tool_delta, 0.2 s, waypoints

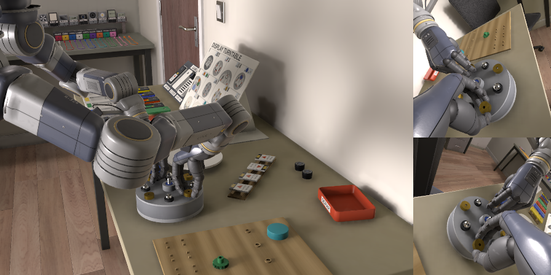R -51 532 1023, 1 100 0, -74 0 68, 15, tips 16 31 124, 23 63 125, 6 60 124, -10 41 57, -21 41 52. L -152 532 1111, -1 100 0, -74 0 67, 15, tips 15 -32 123, 24 -62 125, 6 -61 124, -10 -41 57, -21 -40 52. Base. Camera 596, -1 36 93, 100 2 0

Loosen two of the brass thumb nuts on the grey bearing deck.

R500501499500500449485t500517494i498489497m500494497r500500500l501500500 L500500499500500450485t502483494i498510497m500507497r499499499l500500500 B500500500
